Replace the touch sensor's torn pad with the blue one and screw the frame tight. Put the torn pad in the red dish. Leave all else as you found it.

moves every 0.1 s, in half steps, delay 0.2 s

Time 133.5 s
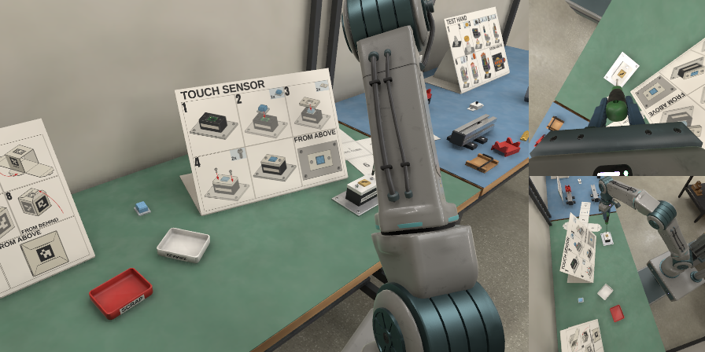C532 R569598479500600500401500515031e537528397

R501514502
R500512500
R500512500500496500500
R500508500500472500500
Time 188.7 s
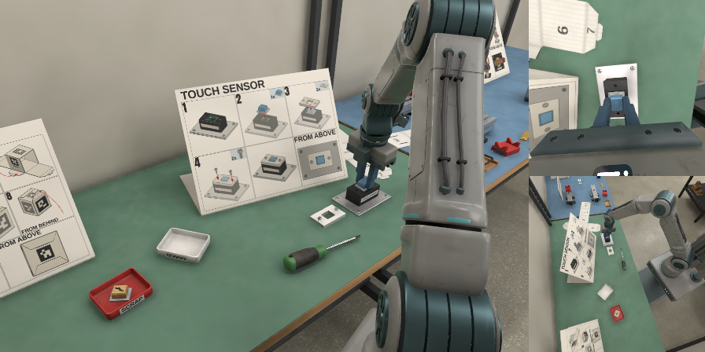C532 R564643476501600510563507422021e559530400

R498502501487500501500
R498504501
R498506501
hold
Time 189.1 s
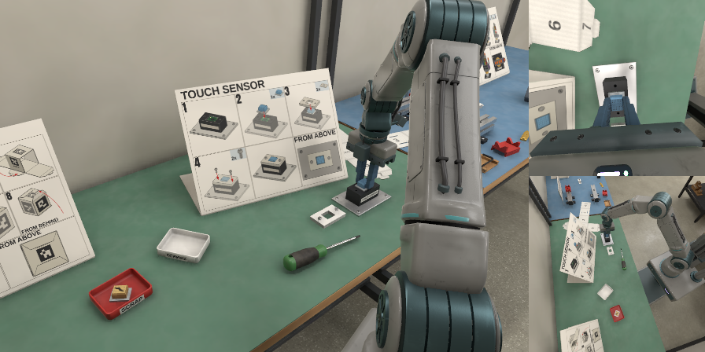C532 R564644476500600500563500422021e559534403

R500502500
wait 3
R500500500500500500514
R500500500500500500513
hold
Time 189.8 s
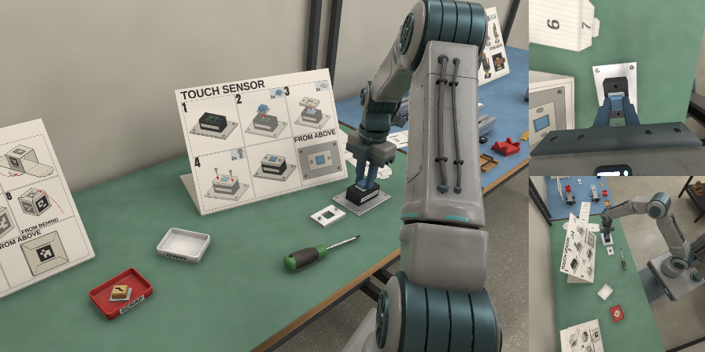C532 R564644476500600500563500422021e559535404

R500500500
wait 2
R500486500
R496472498
R477466482
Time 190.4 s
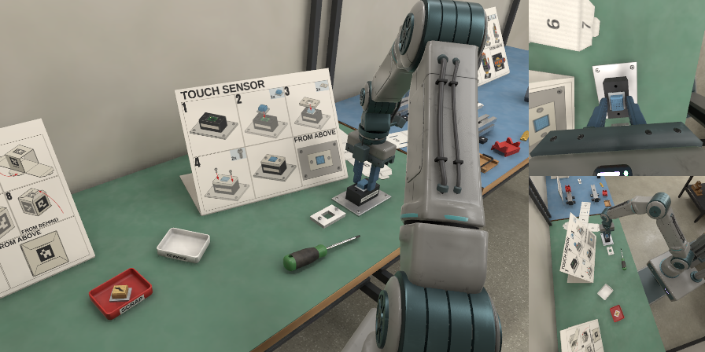C532 R564645476500600500563500422034e559535404

R455472462500500500526
R436482446
R426494438e471462461
R422502436
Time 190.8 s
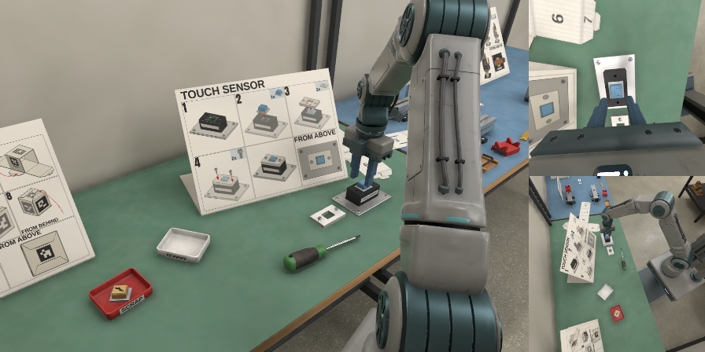C532 R559639472500600500563500422042e557530400

R426508438
R444522452
R465536470
R485536488
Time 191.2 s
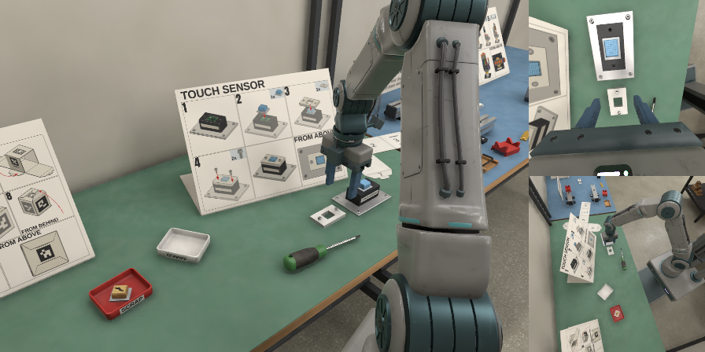C532 R544639460500600500563500422060e550523393

R494526494
R499514498
hold
R501500502
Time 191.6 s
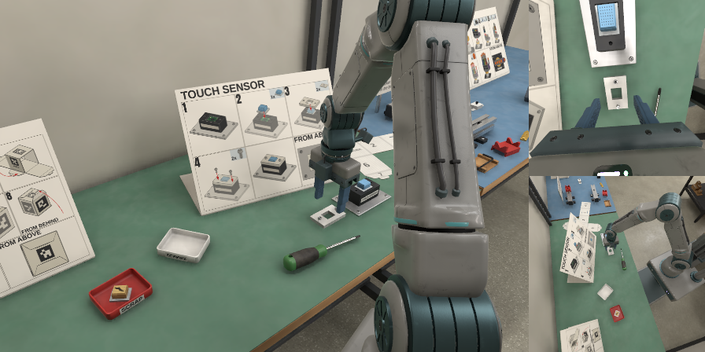C532 R539645456500600500563500422060e547524394

hold
hold
hold
R500510500
R501522502
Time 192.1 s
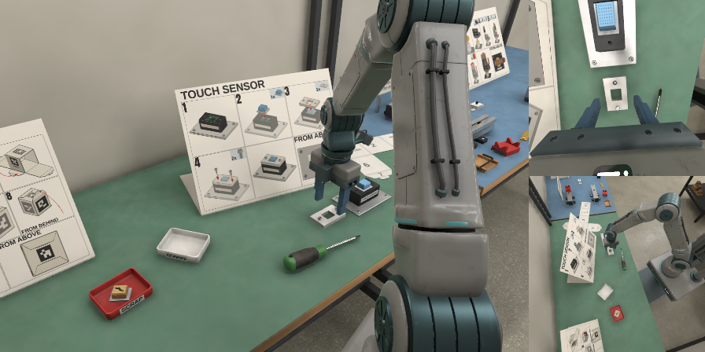C532 R539646456500600500563500422060e547524394

R502534503500498500500
R502536503
R501530502
R500520500
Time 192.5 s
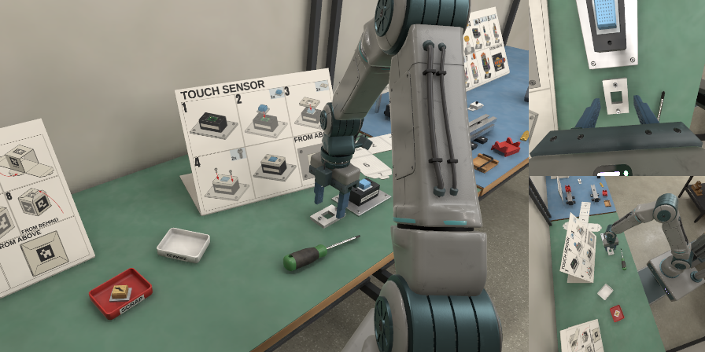C532 R539650456500600500563500422060e547526397

R499510498
hold
R500500500
R500500500500500500493
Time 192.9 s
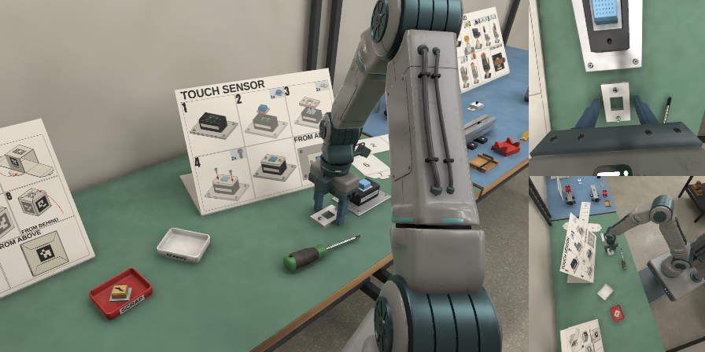C532 R540654456500600500563500423060e547529399

hold
R500500500500500500493
hold
R500500500500500500493
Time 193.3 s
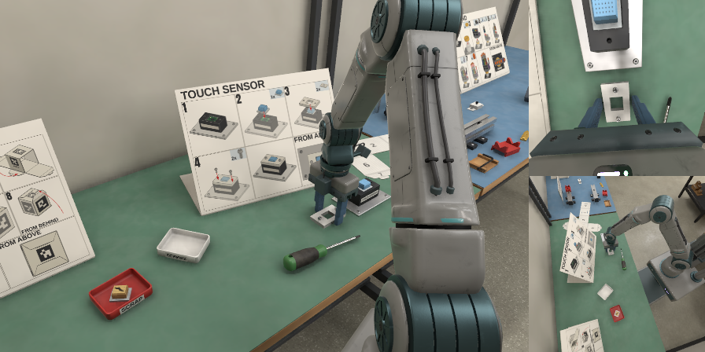C532 R540655456500600500563500423053e547529399

hold
R500500500500500500493
R500500500500500500504
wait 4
R500484500
R500464500
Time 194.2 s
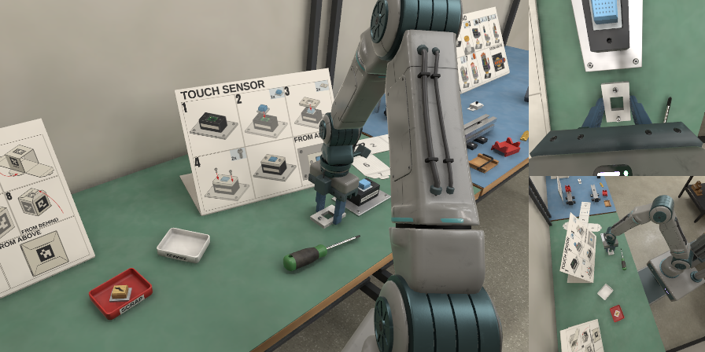C532 R540655456500600500563500423045e547529399

R502434503
R510416508
R534426528e524482478
R561450549e535504504
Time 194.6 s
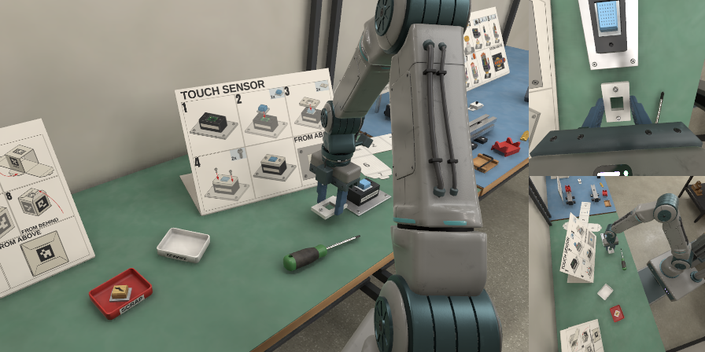C532 R540645457500600500564500423045e547525396

R578478564e540524527
R580494568500502500500
R572502559
R560504550
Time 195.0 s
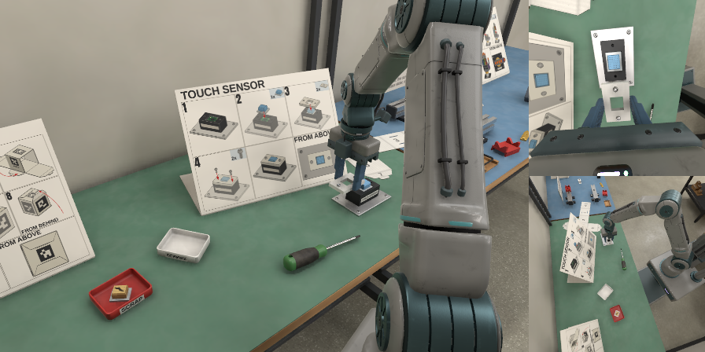C532 R552636467500600500563500423045e553525395

R539506532
R521510518
R509508506500500500500
hold
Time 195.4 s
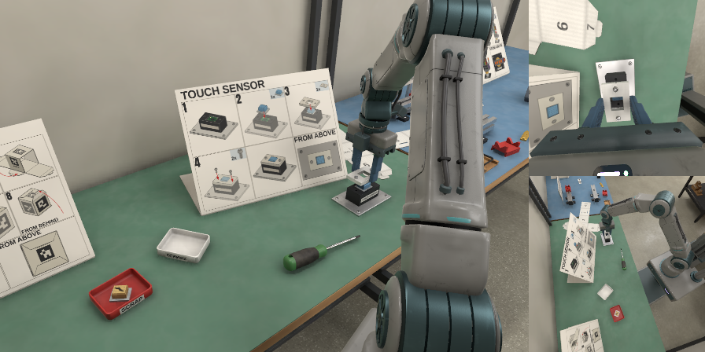C532 R563637476500600500563500422045e558531401

hold
hold
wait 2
R500508500
R501516497
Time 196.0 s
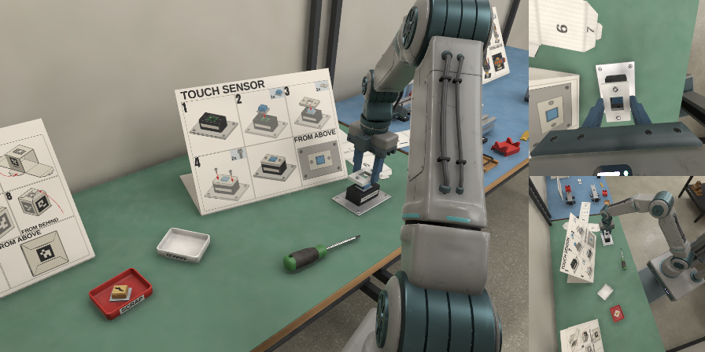C532 R564638476500600500563500422045e559532402

R501520497
R500516500
R500514500
R500514500
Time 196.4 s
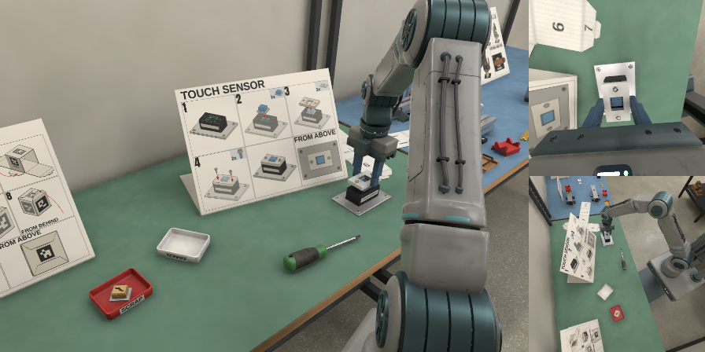C532 R564641476500600500563500422045e559533403

R500514500
R500512500
hold
hold
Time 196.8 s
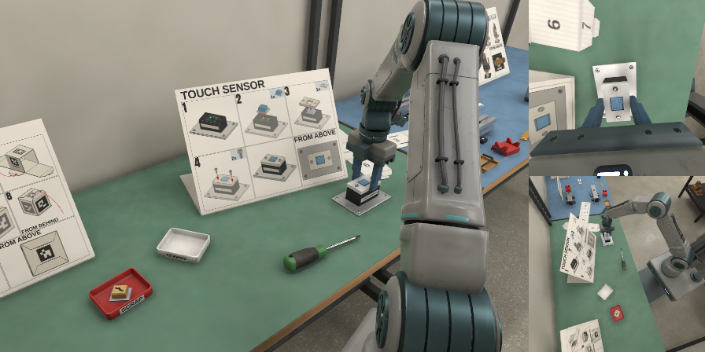C532 R564644476500600500563500422045e559534404

hold
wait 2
R500500500500500500514
R500500500500500500513
hold
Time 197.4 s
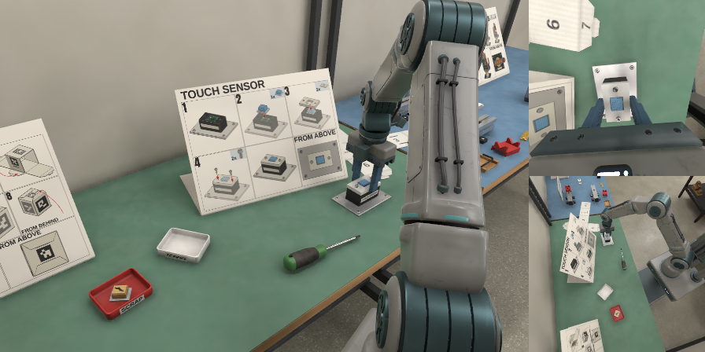C532 R564644476500600500563500422046e559535404

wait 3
R500484500500498500500
R498466497500490500500
R487454482500458500500
R475456464500424500493
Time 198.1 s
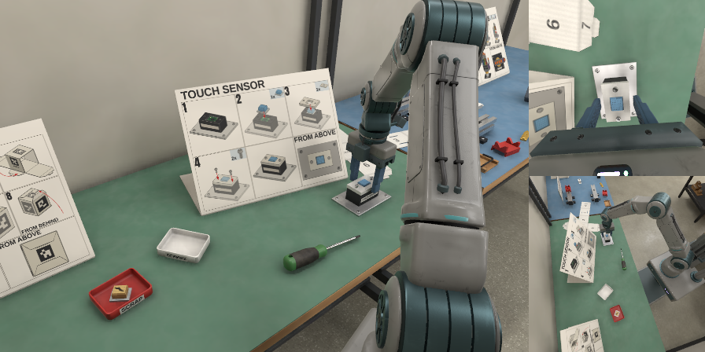C532 R564644476500600500563500422058e559534404

R458470444500402500500e515458453
R447486427500394500495
R440498419500392500500
R439498418500392500500
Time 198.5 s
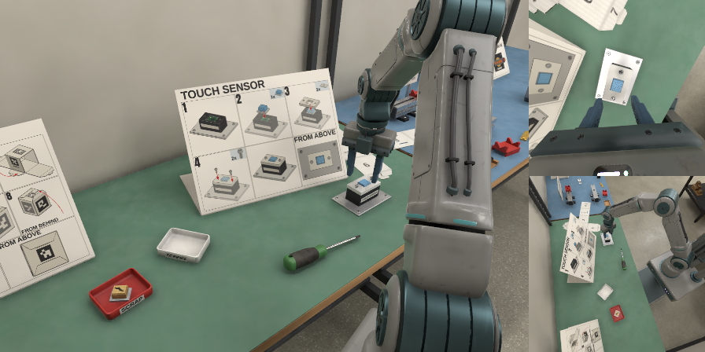C532 R559635469500600500591500458051e561527396

R439500418500392500500
R439500418500392500500
R439500418498392501500e506476461
R439498418498392501500e506480464
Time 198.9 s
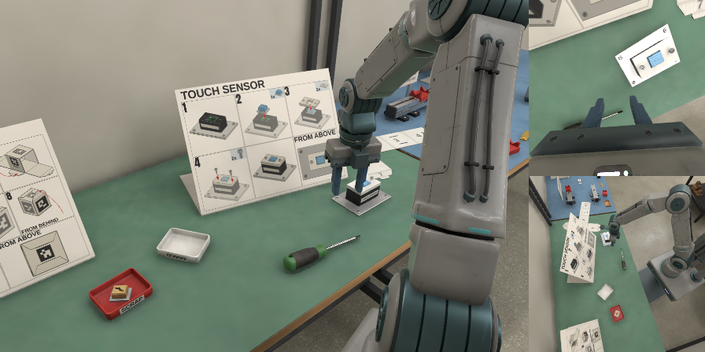C532 R547635453501600501594499533046e561520387

R439500418498394501500e502482466
R439500418500394500500e497482469
R439500418500392500500
R443500420498394501500
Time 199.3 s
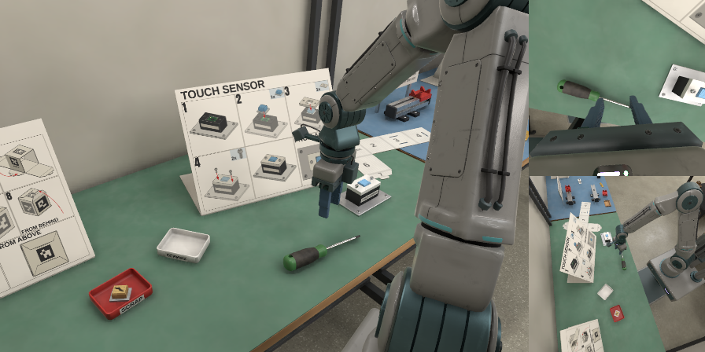C532 R534635436500600500545500589046e561515379

R449504430498406501500
R459508445498422501500
R474512466500444500500
R489514486500464500500
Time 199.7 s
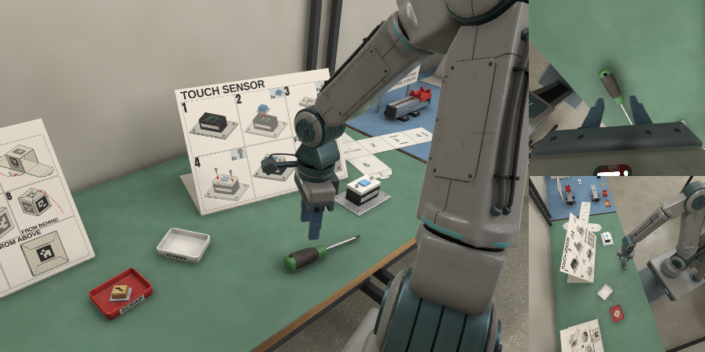C532 R522635420500600500474500597046e560512374

R498510497
R500504500498496501500
hold
R500500500
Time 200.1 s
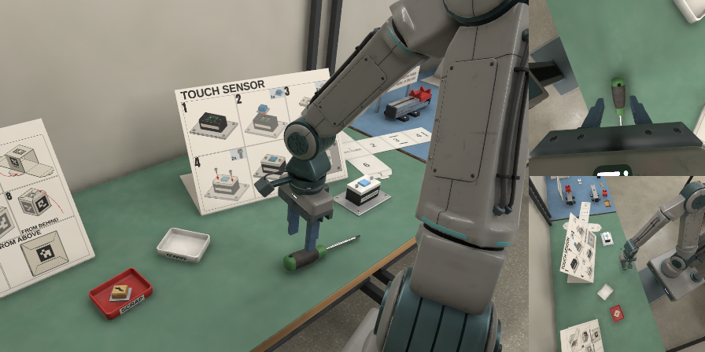C532 R519638416500600500447500585046e560513375

R500500500500500500500
hold
hold
R500508500505500492497
R498516501509502485500e466502510
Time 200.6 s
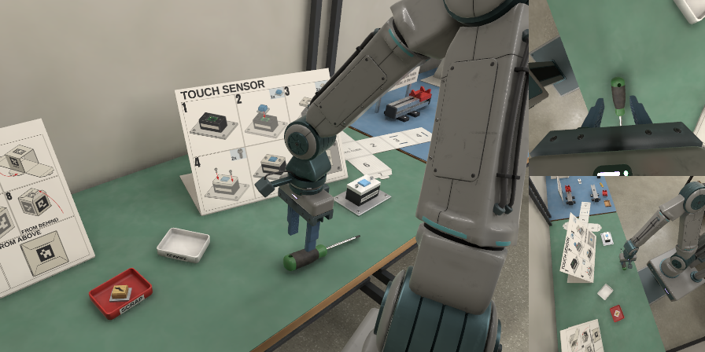C532 R519638416500600500447500585046e561513376

R493528500516502473500e443506522
R493536500522502463500e420514534
R494542501527502457500e403524544
R498542504529502456500e400536551
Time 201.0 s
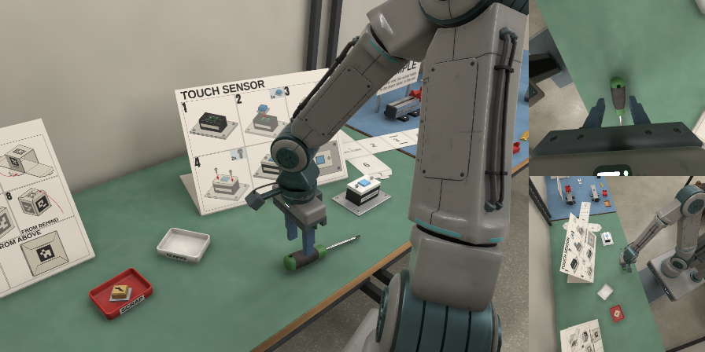C532 R518642416513599508448500585043e554513378

R503538505525502461500e409542550
R506532506521500466500
R505522504515500474500
R504514502511500484493
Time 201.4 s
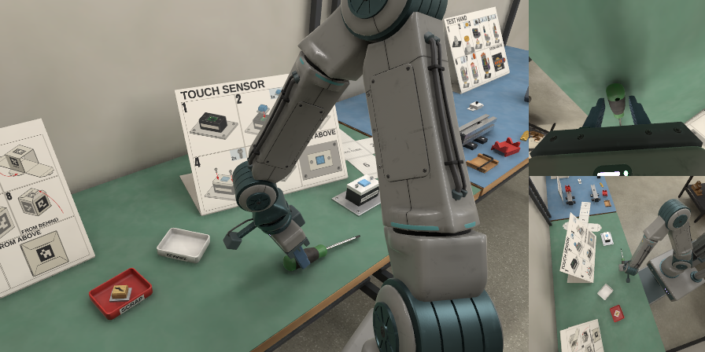C532 R518650416541588524449500586043e535520387

hold
R502502499501500497493
R500500500500500500500
R500500500500500500493
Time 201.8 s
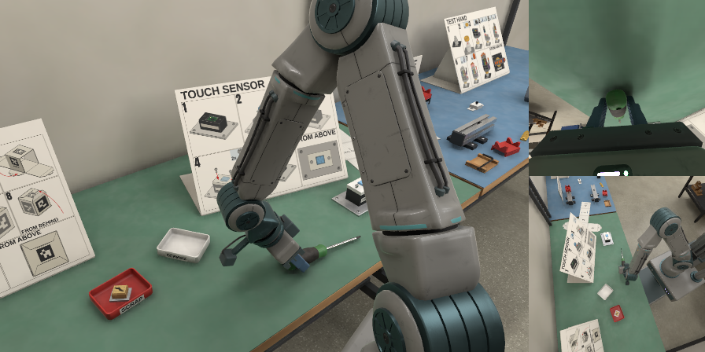C532 R518653417549582529449500586033e527525392

hold
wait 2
R502484503499500503500
R507464507498500504500
R519438519495500510500
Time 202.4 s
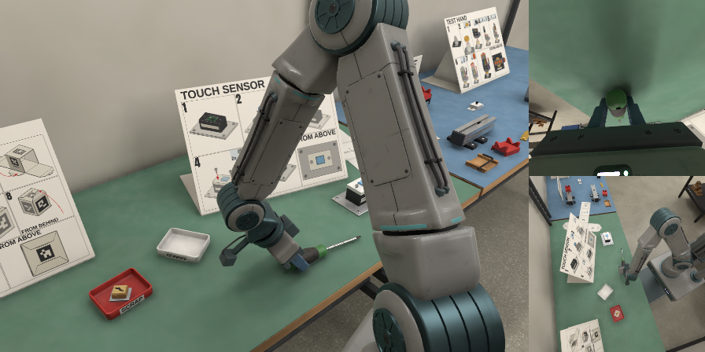C532 R518653417549582529449500586033e527525392

R527420528489500516500
R535410537484500524500
R539410539483500529500
R541412543481500533500
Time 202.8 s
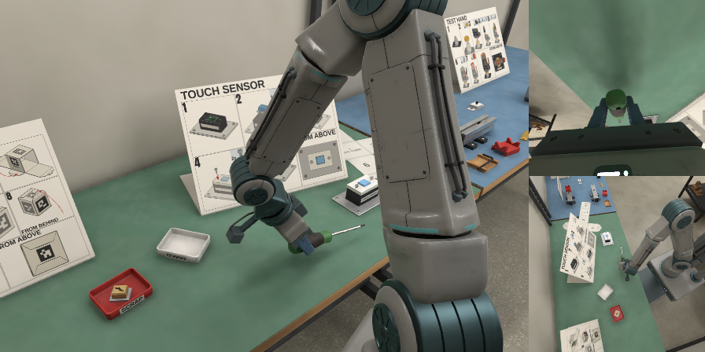C532 R521642420543586526449500586033e536516382

R540414546479500534500
R541418547475500539500e562490464
R541424547472500546500
R542434545470498550500
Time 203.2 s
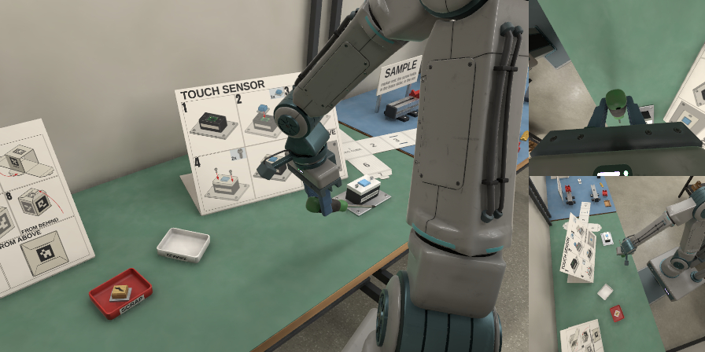C532 R530623429522597513450500586033e550508365

R536446543471498551500
R532462539471498551500
R530476533471500551500
R524494527469500552500
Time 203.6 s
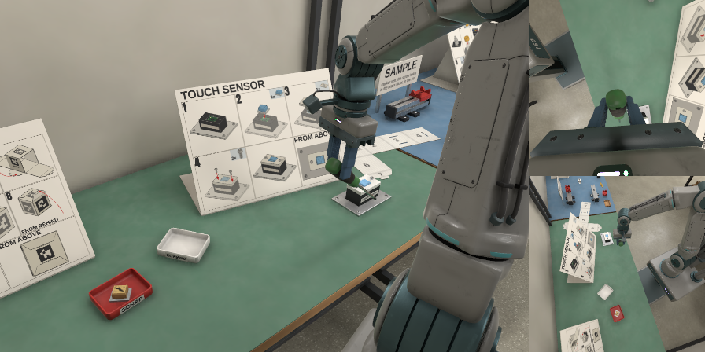C532 R538610438489599493449500586033e565510367

R518508522470500550500
R511520514474500545500
R508526509478500537500
R504526502484500527500
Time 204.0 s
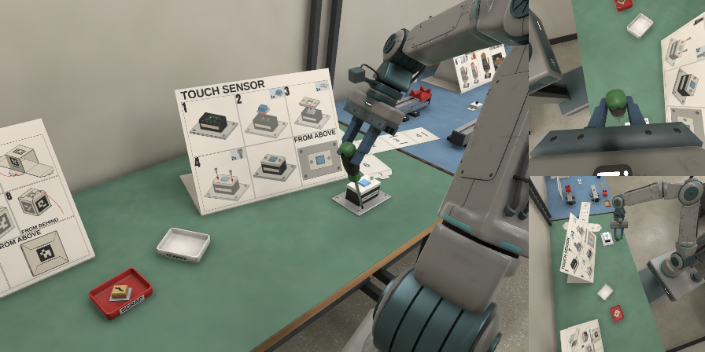C532 R543607444455585474449500586033e583522380

R501522502489500516500
R499516498
R500510500
R500508500
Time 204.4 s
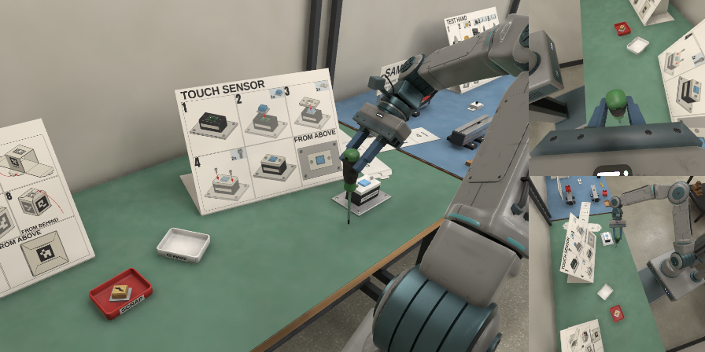C532 R544612445439571464449500586033e593533388

R503508501
R513508509
R528508518502500496500
R551512532507500489500
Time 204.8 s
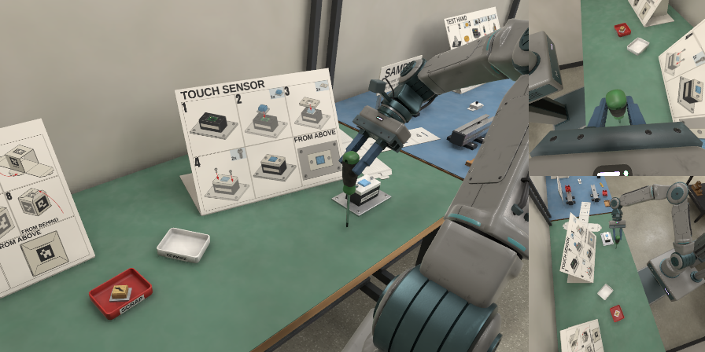C532 R544613445439570463449500586033e593534388

R564516538513500480504
R551516532518500472500
R528514518520500468500
R509510506521500466500
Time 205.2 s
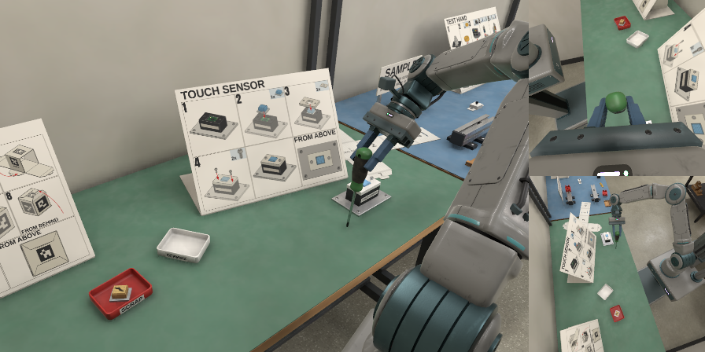C532 R553614450442574465449500586032e594536390

R504508502521502466500
R503506501521502466504
R501506502521500466500
R501506502519500469500
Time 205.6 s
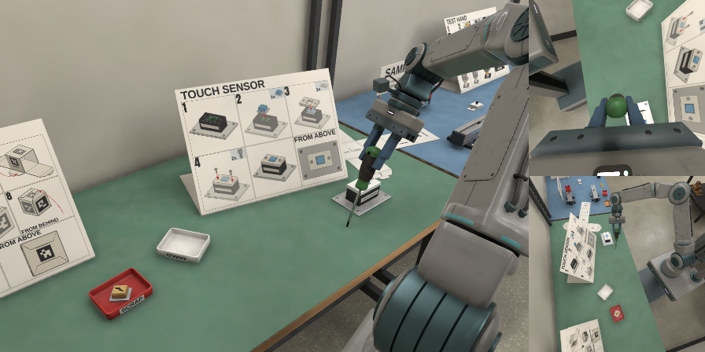C532 R557615452460588476449500586032e588529386

R501506502516500476500
R501504502511500484500
R501504502509498487500
hold
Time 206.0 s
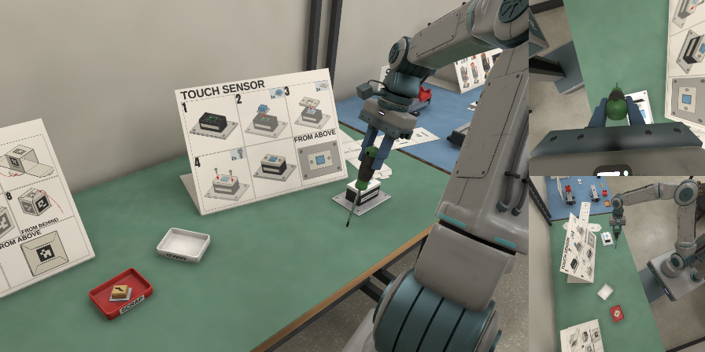C532 R557615452478597487449500586032e579521381

R500504500
hold
hold
R500488500
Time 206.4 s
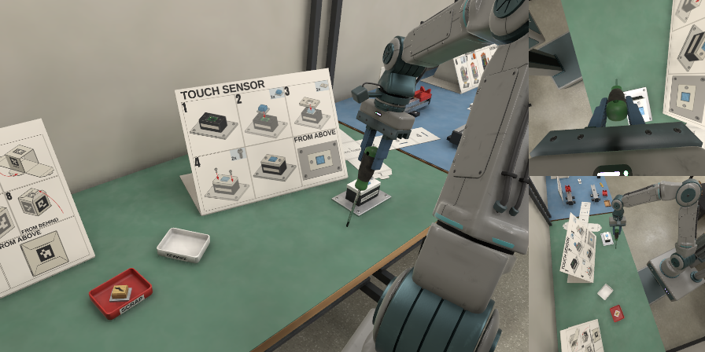C532 R557615453482598490449500586031e577520380

R500468500502496496500
R501434502507480493500e490480473
R503412508514462492500
R501412532517450489500
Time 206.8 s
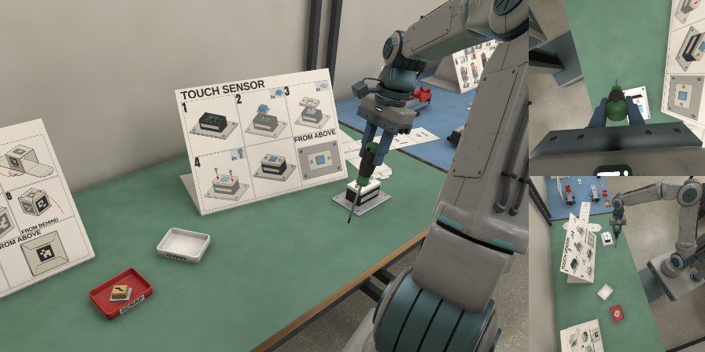C532 R557611453484598491447500585031e576519379

R498432558516446488500
R495464576512452485500
R494492574510460489500
R497510552507472493500
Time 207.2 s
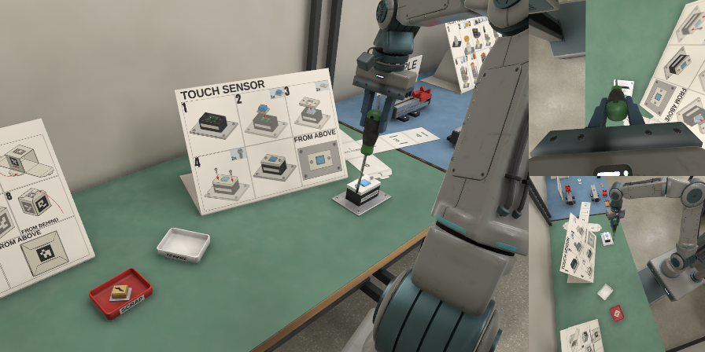C532 R558595461494600498421497561031e574516376

R499516524504484495500
R501510506502492496500
hold
hold
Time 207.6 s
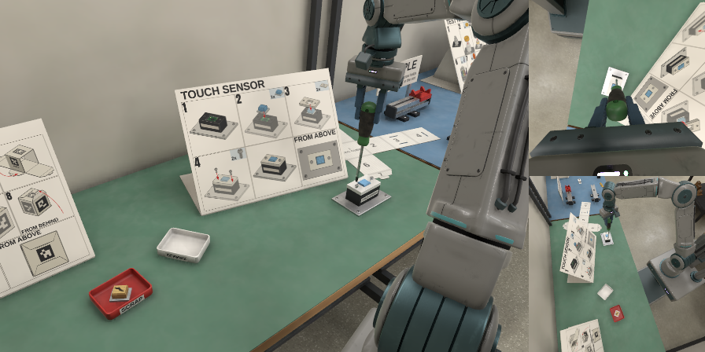C532 R557597470500600501411500546031e574521384

R500500500
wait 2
R502504503500498500500
R503510508501496502500
R504512510503496501500
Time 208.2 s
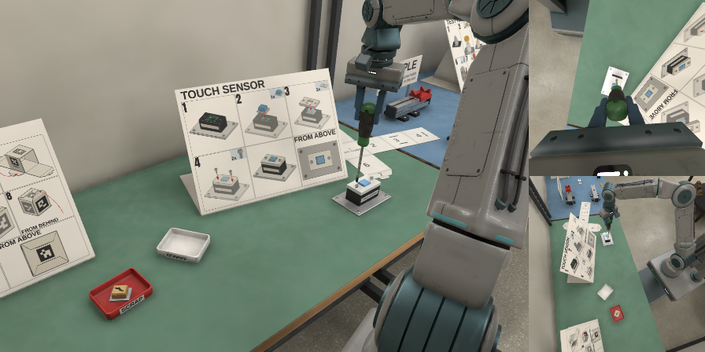C532 R557597470500600501411500545031e574521384

R504510507502496499500
R502508503
R501512502
R500512500
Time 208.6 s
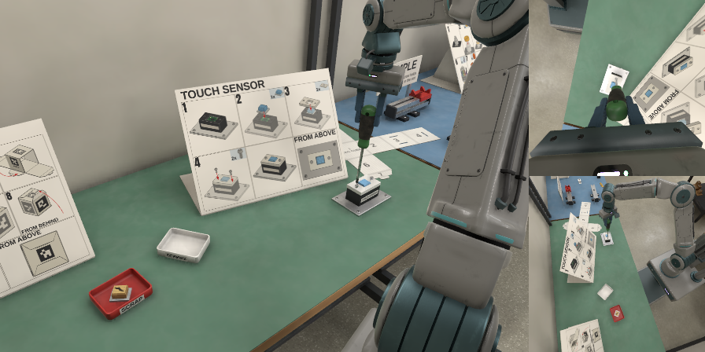C532 R558600471500600502410500543031e575522386

R499512498500504500500
R500508500500524500500
R500508500500550500500
R500508500500580500500
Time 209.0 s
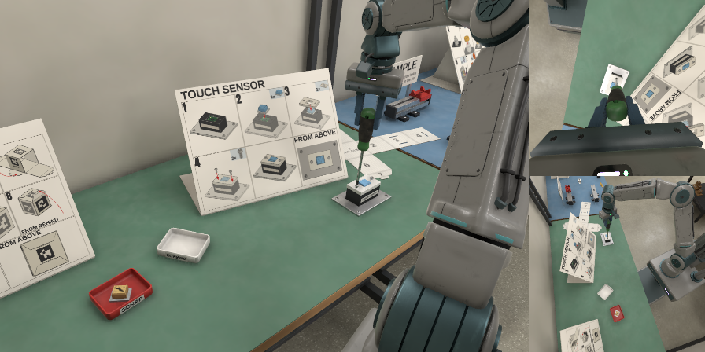C532 R558601471501600502411500545031e575523386

R500508500500602500500
R500508500500614500500
R500508500500616500500
R498508501500616500500e479498504
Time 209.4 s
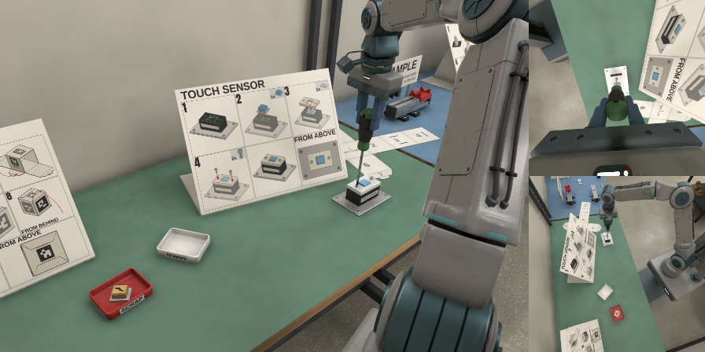C532 R558601471502600502450499587031e571521386

R498508501498616501500
R498508501498616501500
R500508500500616500500
R499508498500616500500
